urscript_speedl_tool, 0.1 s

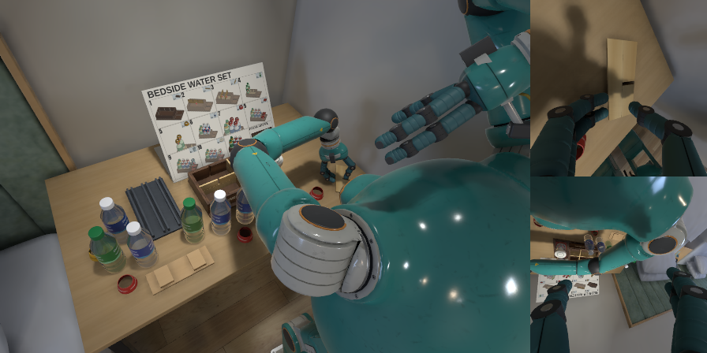R 208 250 325, -62 78 9, -46 -28 -84, 126, tips 0 -75 146, 12 74 147, -12 74 147. L 318 736 675, 41 91 -9, 89 -42 -19, 27, tips 0 23 145, 12 -22 147, -12 -22 146. Base. Camera 775, 6 75 66, 100 -9 0

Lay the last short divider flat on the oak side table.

speedl(in_tool([0.000, 0.000, 0.000, 0.00, 0.00, 0.00]), a=5) # right
rq_move(0) # right
set_thumb([0.000, 0.000, 0.000]) # right
set_index([0.000, 0.000, 0.000]) # right
set_middle([0.000, 0.000, 0.000]) # right
speedl(in_tool([-0.015, 0.007, -0.104, 0.04, 0.06, -0.07]), a=5) # left
rq_move(199) # left
set_thumb([0.000, 0.000, 0.000]) # left
set_index([0.000, 0.000, 0.000]) # left
set_middle([0.000, 0.000, 0.000]) # left
set_base([0.000, 0.000, 0.00])
